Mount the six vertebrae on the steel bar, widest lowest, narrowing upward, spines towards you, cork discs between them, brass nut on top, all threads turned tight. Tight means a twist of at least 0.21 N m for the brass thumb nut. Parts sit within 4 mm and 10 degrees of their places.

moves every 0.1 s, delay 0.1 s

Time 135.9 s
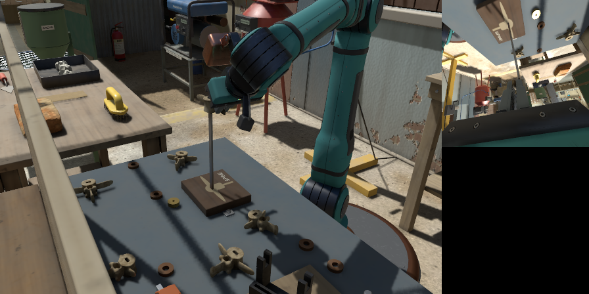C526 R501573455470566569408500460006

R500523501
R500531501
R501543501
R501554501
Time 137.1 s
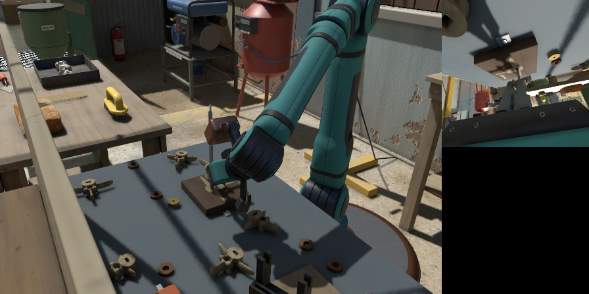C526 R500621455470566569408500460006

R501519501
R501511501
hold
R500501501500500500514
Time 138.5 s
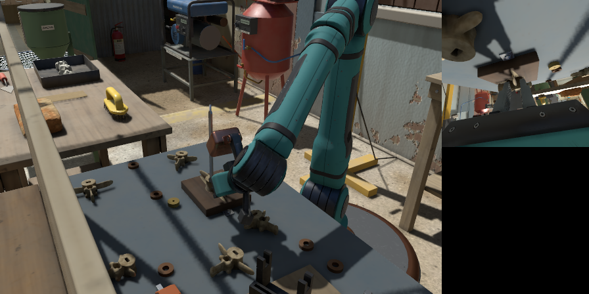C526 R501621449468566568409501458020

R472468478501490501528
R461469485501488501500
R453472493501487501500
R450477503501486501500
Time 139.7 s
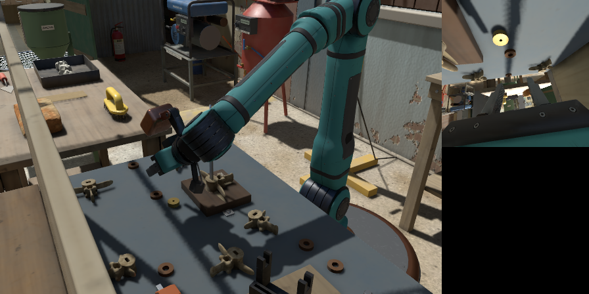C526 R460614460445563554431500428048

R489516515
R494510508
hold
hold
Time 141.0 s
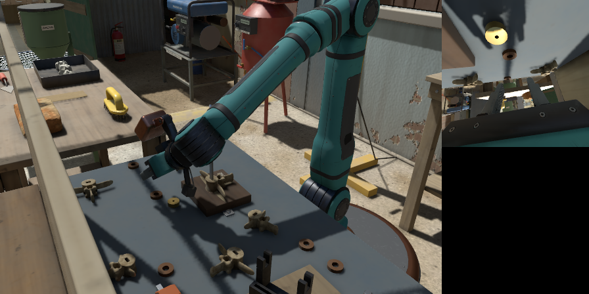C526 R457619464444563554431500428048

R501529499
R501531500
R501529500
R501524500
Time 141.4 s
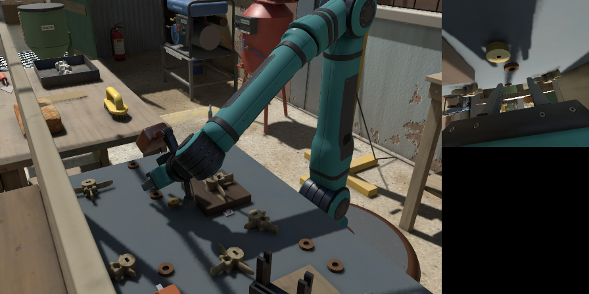C526 R457629463444563554431500428048

R501518500
R501511501
R501505501
hold
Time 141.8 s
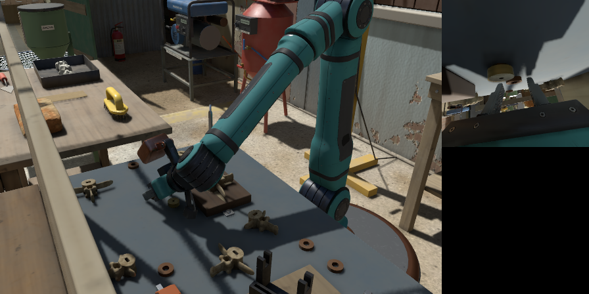C526 R457634463444563554431500428048

hold
R500499500500500500496
hold
R500499501500500500496
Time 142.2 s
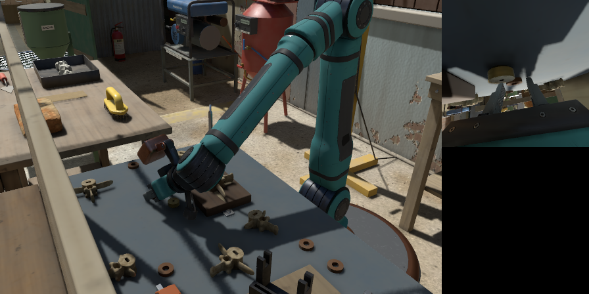C526 R457634463444563554431500428044

R501499501
R501499501500500501496
hold
R501499501500500500496
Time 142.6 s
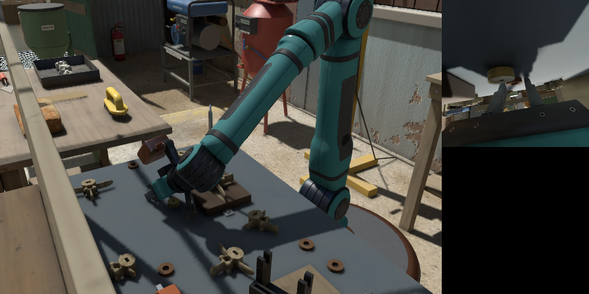C526 R457634463444563554431500428037

hold
R500499501500500500496
R500499500
R500499500500500500496
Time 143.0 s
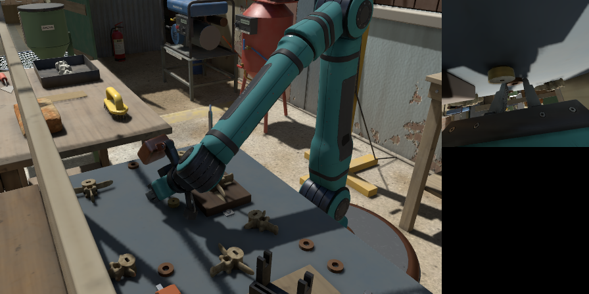C526 R457634463444563554431500428031

hold
hold
R501499501
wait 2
R501490501
R501479500
R503463497
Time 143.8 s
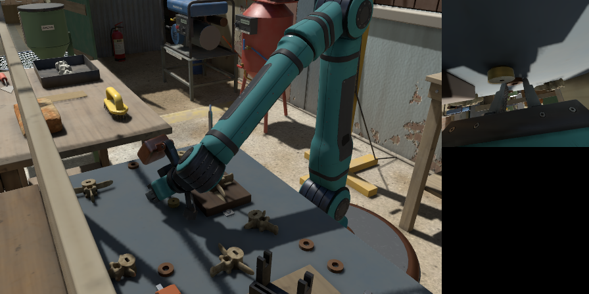C526 R457633463444563554431500428031

R505451494
R508442489
R511437486
R515435484500499500500
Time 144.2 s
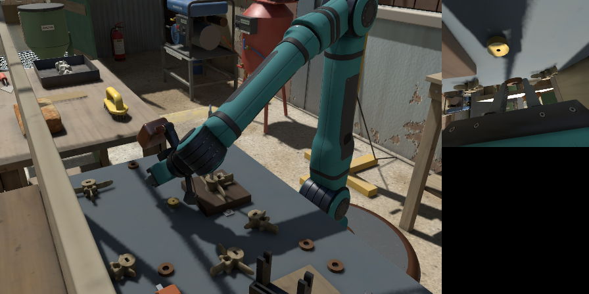C526 R459618461444563554431500428031

R517434484500497500500
R520435485500492501500
R523436486500488501500
R526437489500484500500
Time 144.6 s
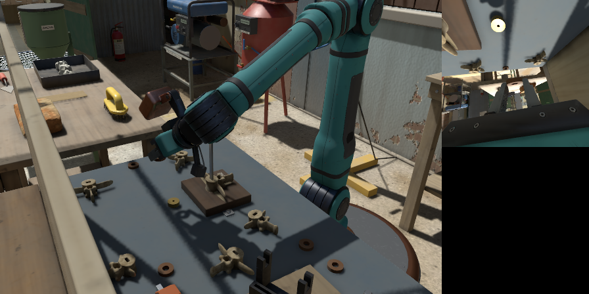C526 R464597455441563551435500424031

R529438493500482500500
R533440499500481500500
R536444505499482500500
R538453511499483500500
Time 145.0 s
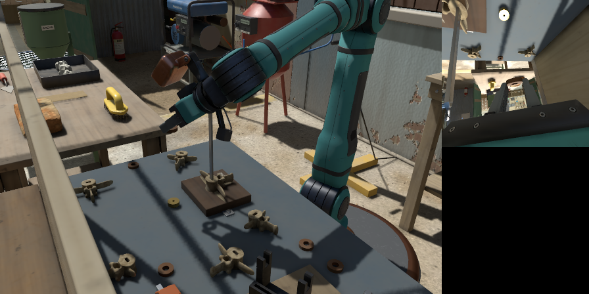C526 R474577453432563539451500413031

R538463517500485500500
R536475520500487500500
R534486522500489500500
R529497518500491500500
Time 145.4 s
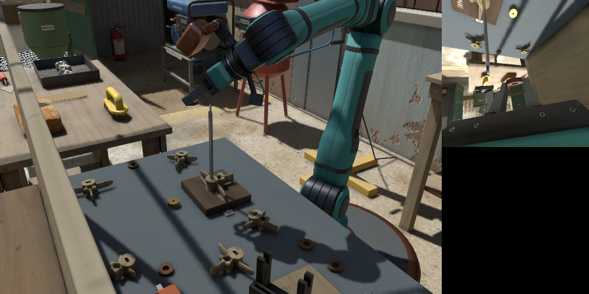C526 R486565458427563526466500406031

R524505513500493500500
R516510507
R508511504
R503509501
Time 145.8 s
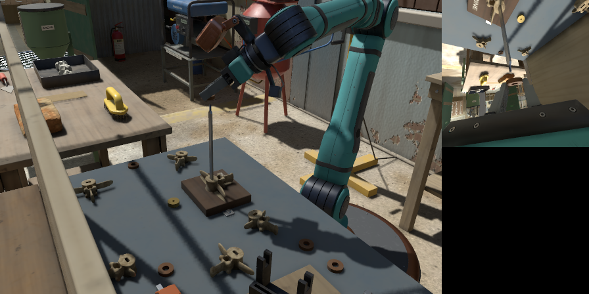C526 R493567463425563521473500404031

hold
hold
hold
hold
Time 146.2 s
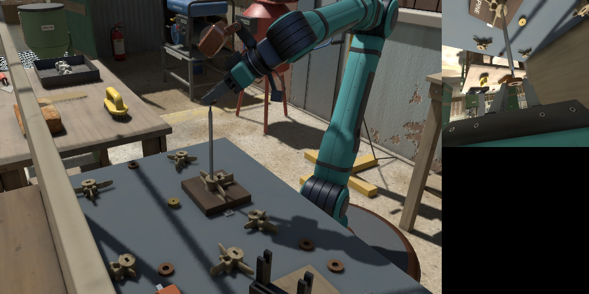C526 R493569463425563521473500404031

R501506501
R501513501
R501522501500500501500
R501527500500500502500
R502531500501500506500
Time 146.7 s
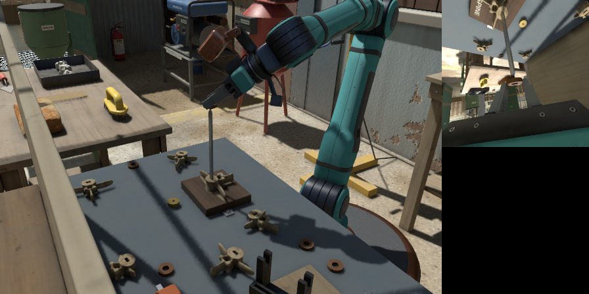C526 R493573463425562521473500404031

R502535500503500511500
R502539500504500515500
R502543500505500517505
R502544500505500516500
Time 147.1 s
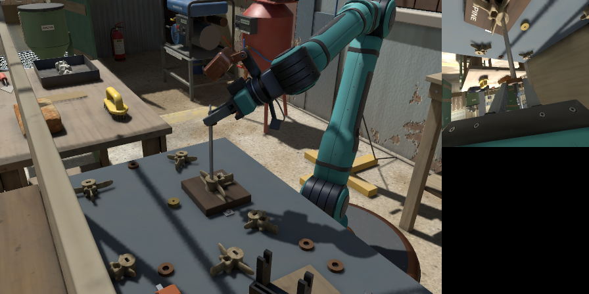C526 R493585463418552523473500404031

R501544500504500513500
R501548499
R501553500501500504505
R501554500
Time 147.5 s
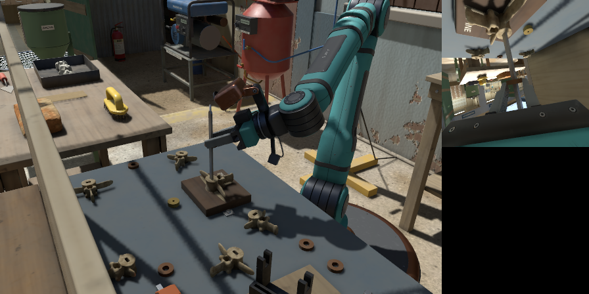C526 R493600463411539525473500404029

R501549500
R501539500
R501529500
R501518501
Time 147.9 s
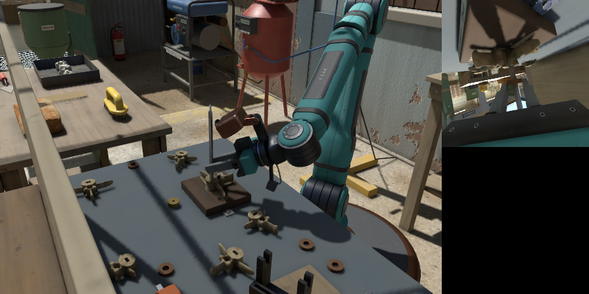C526 R493616463411538525473500404029

R501511501
hold
R501502500500500499513
hold
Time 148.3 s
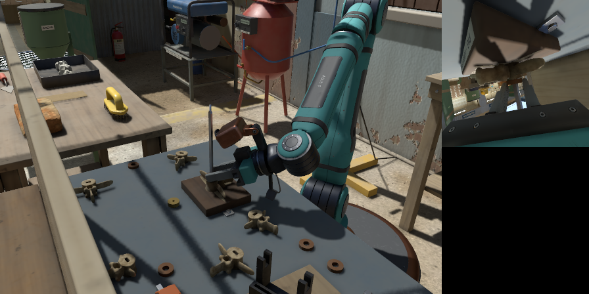C526 R493620463411539525473500404029

hold
hold
hold
hold
R509492498
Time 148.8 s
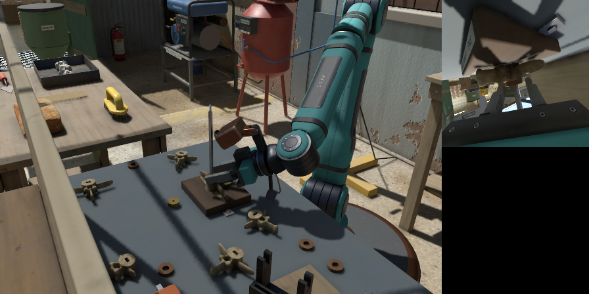C526 R493620463412539525473500404042

R517486495
R522479489499502500500
R520477483499504499500
R512476474499507498500
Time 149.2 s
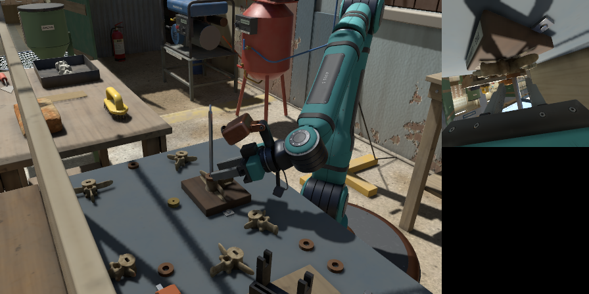C526 R499615460412540526471499404042

R502477467499509497500
R489479461499510497500
R478480459499512497500
R465482460499513497500
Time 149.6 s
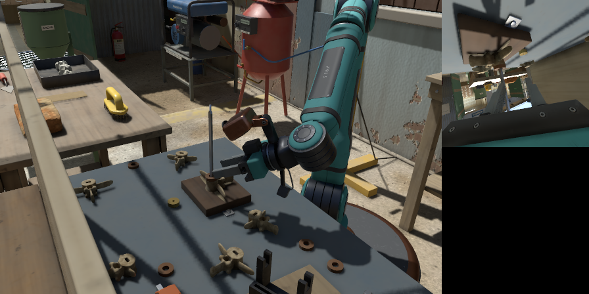C526 R497608448417543535461500408042

R455484464498514496500
R447487471498515496500
R442489478497516496496
R438492487497516496500
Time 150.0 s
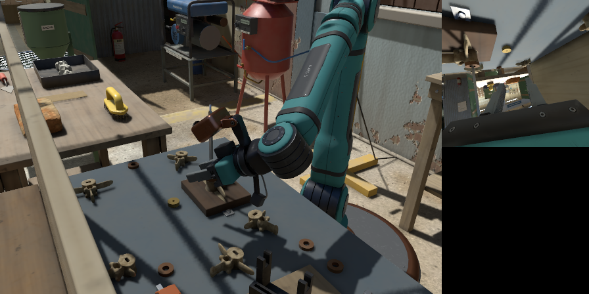C526 R481604437426548547446500416041

R435494496497516496500
R434497506497517497496
R433499513497517497500
R434502520496517497496
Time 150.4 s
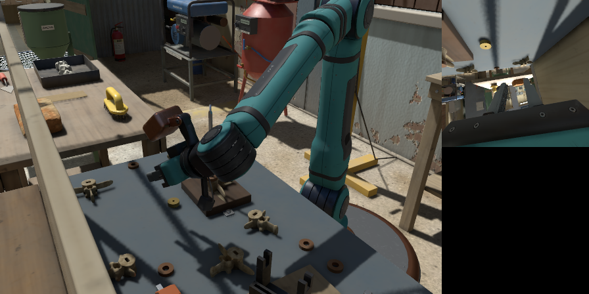C526 R460603437439553558431500427034

R435504526496517497500
R437507532496517497496
R439510535496517498500
R443515537496516498500
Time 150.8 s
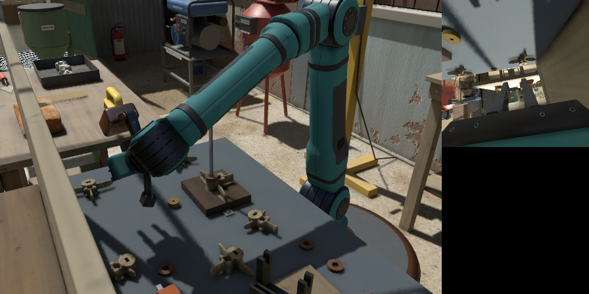C526 R439605445453558566419500442026

R447519536496515498500
R454523532497513498500
R462525525498510499500
R474523517498507500500
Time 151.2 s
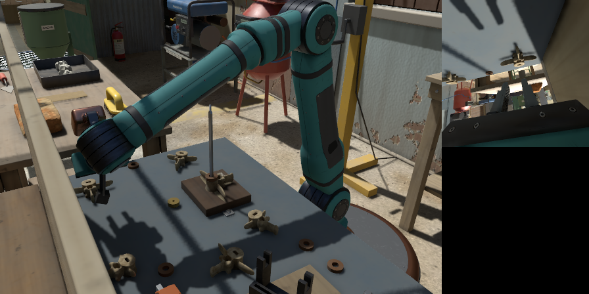C526 R422612455465562570410501456026

R484518509499505500500
R492510504
hold
hold
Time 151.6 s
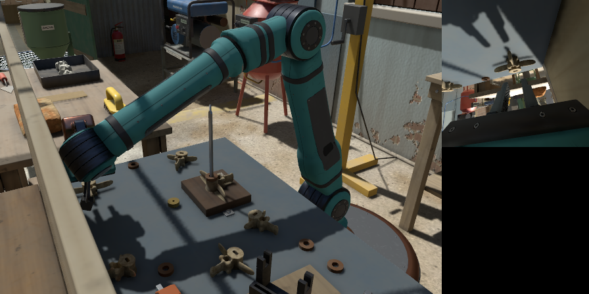C526 R418617457469563571409500459026

hold
R501508501
R501519501
R501528502499499501500
R501532502
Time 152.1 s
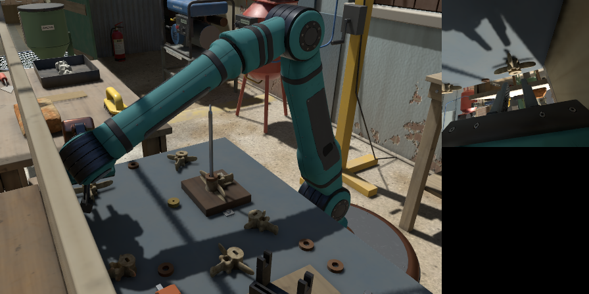C526 R418621457469563571409500460026

R501529501
R501525501500500500500
R500517500
R500511501
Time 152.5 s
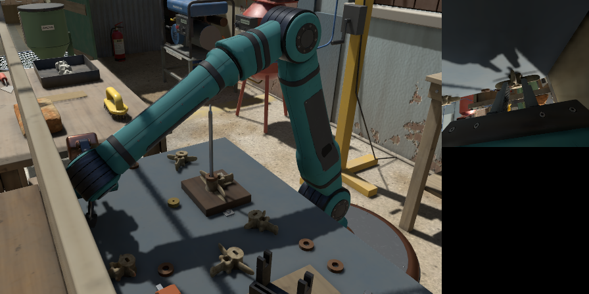C526 R418631458468563571409499459026

R501505501
hold
hold
R500499500500500500474
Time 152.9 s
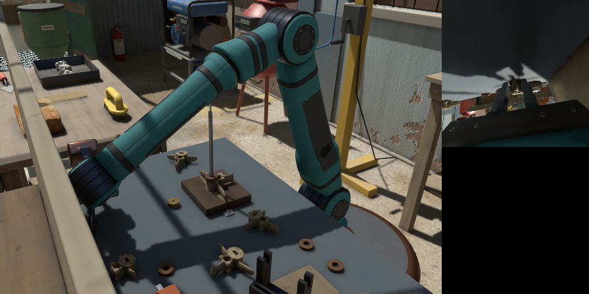C526 R418633458468563571409500459026

hold
hold
hold
R501499501
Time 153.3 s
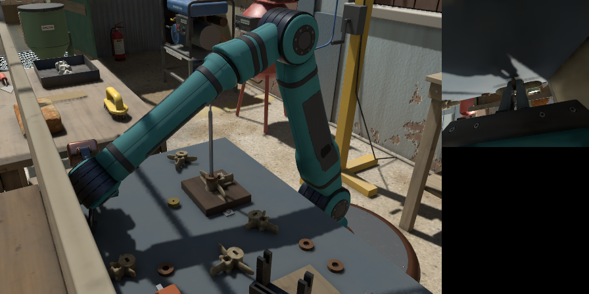C526 R418633458468563571409500459006

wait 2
R502489501499499500500
R503478501499497500500
R510462502499491500500
R518451502500485500500
R526445503500480500500
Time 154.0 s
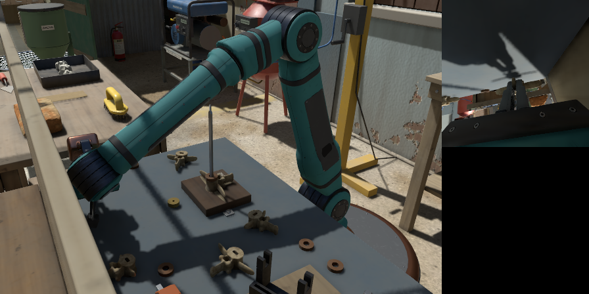C526 R419626458464563569411500454006

R531442504500477500500
R533444504500476500500
R535446504500475500500
R536450504499475500500
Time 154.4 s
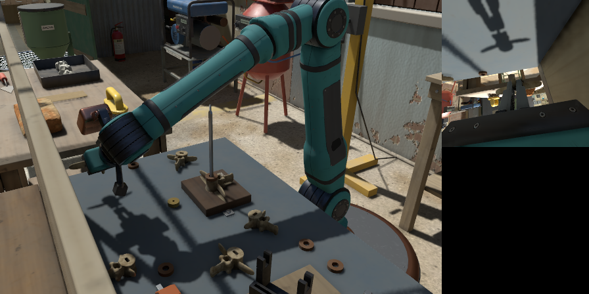C526 R429608459448563558426500433006

R537452505499475500500
R537454505499475500500
R538457505500475500500
R539458504500475500500
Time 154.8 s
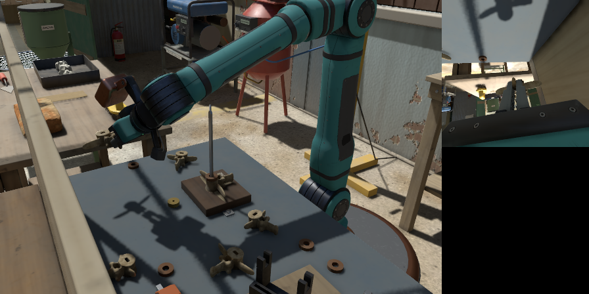C526 R441592460435564541447500415006

R540460505500475500500
R541461505499475500500
R543462505499475500500
R545464505499475500500
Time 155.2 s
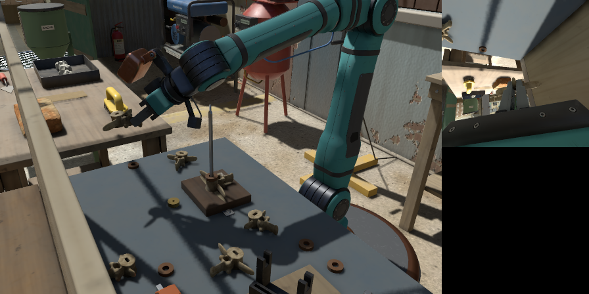C526 R453580462426564521473500404006

R546466505500475500500
R548468505500475500500
R551470505500476500500
R554473506500476500500
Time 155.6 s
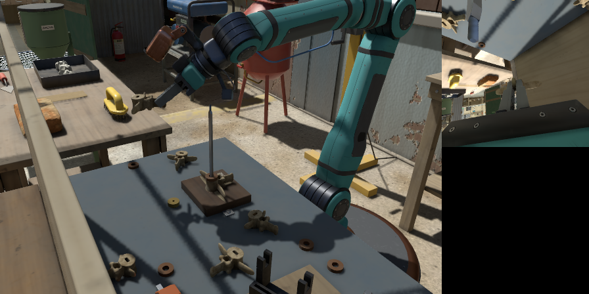C526 R468569464424564499501500400006

R557477506500476499500
R557482506500476499500
R557488506500477500500
R552495505500480500500
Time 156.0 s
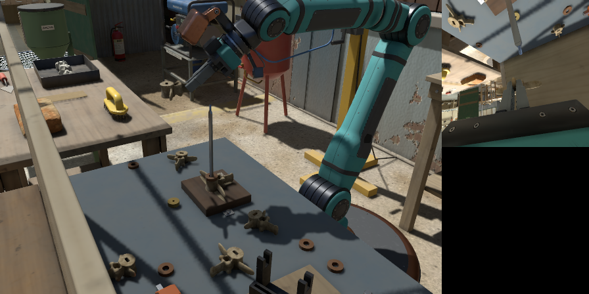C526 R486562466427565479527500404006

R547501505500483500500
R539507504500486499500
R530511503500489499500
R519513501500493499500
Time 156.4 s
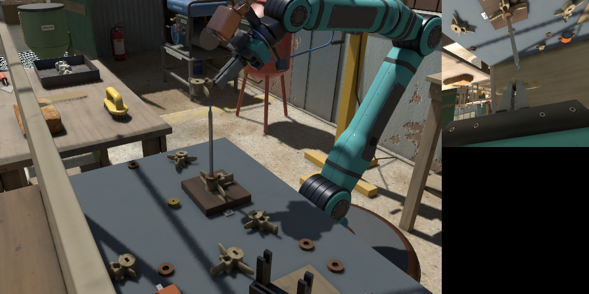C526 R501563468432565466545500411006

R509513500
R503509500
hold
hold
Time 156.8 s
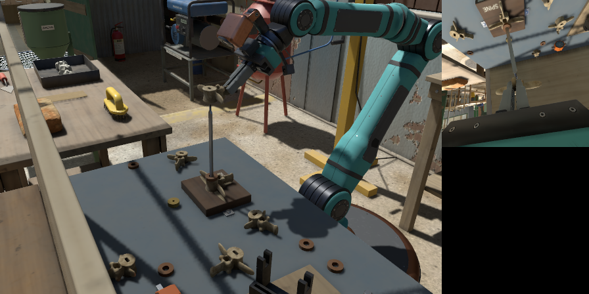C526 R505567468434565463549500413006

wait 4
R499500499
hold
hold
hold
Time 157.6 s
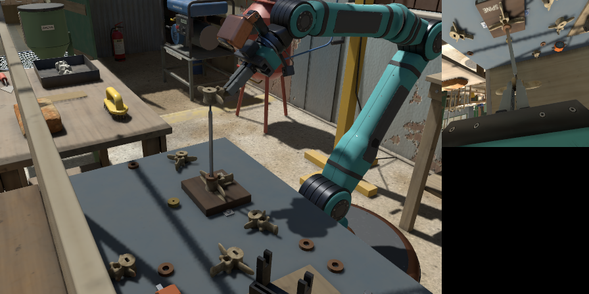C526 R504567468434565463549500413006

hold
R500503500
R501507500
R501509500
R500509500
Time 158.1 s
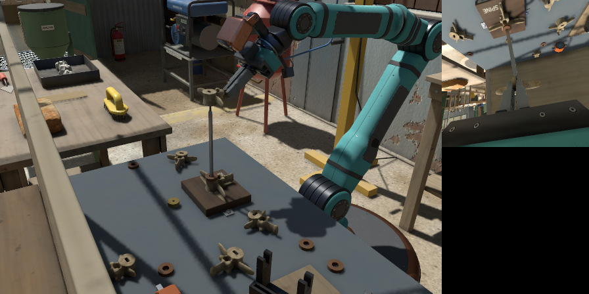C526 R505569468434565463549500413006

R500506500
hold
hold
hold
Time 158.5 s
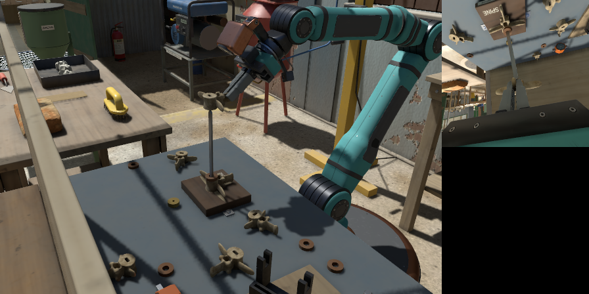C526 R505570468434565463549500413006

R500506500
R500511500
R500516500
R501518500
R501525500
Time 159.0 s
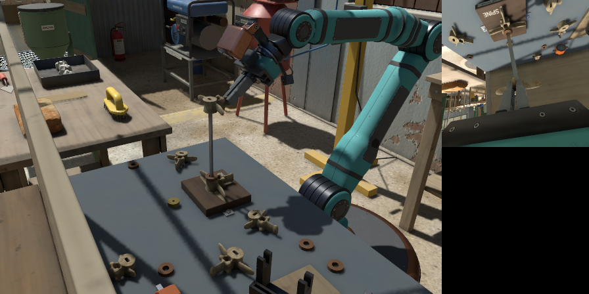C526 R505574468434565463549500413006

R500532500
R500545500
R500555500
R500563499
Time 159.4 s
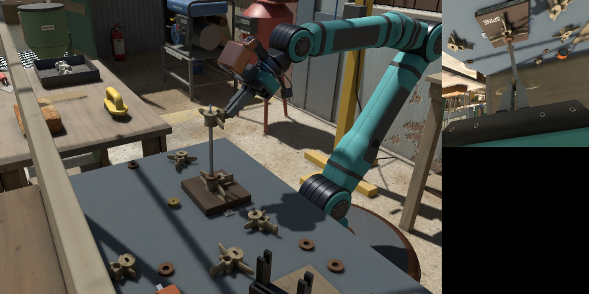C526 R505585468434565463549500413006

R500564500
R500560500
R500554500
R500543500
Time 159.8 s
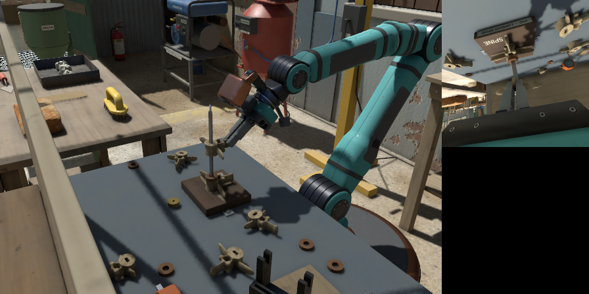C526 R505605468434565463549500413006

R500532499
R500520500
R500512499
hold
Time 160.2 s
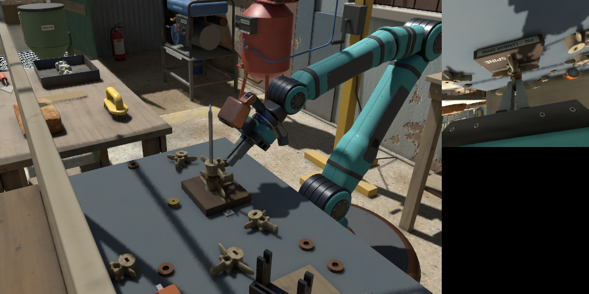C526 R505616468434565463549500413006

R500502500500500500514
hold
hold
hold
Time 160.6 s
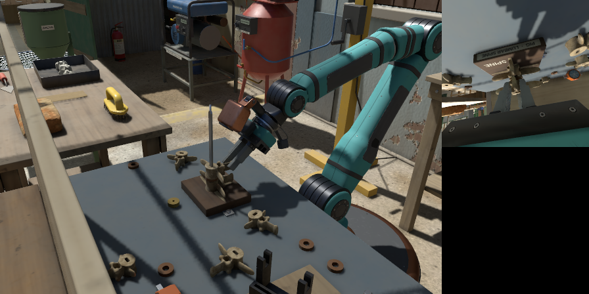C526 R505617468434565463549500413020

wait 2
R507494503
R515487506
R523479503
R527475496
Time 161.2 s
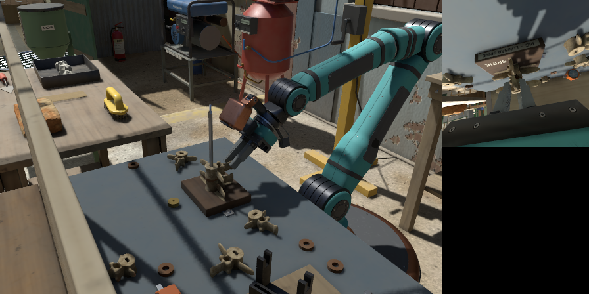C526 R507615469434565463549500413020

R527477486
R525480478499499500500
R523483473499499500528
R522486469
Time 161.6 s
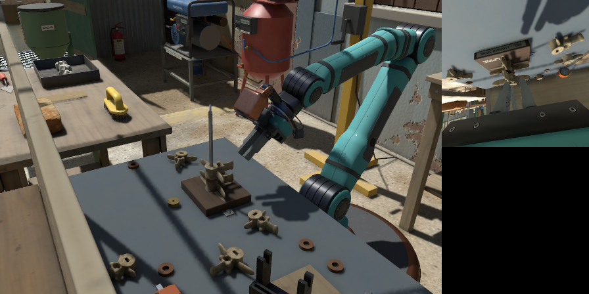C526 R516607465434565463549500413020

R521489466500499501500
R521491464
R521494462500498500500
R523496458499498500500
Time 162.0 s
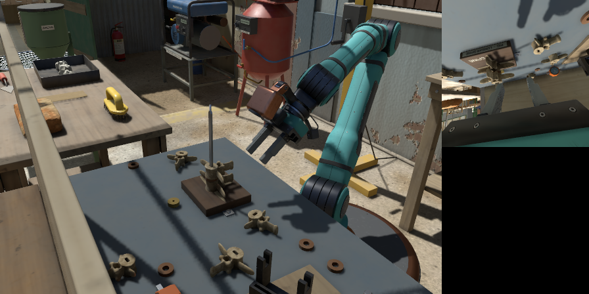C526 R523604455433564462550501413048

R524499455499498500500
R526503449
R528509444500498500500
R530516440500498500500
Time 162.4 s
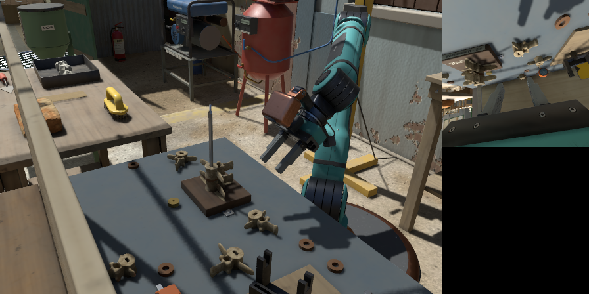C526 R531604440434564461551500414048

R530522439500497501500
R528527443
R525529451
R520528463499499500500
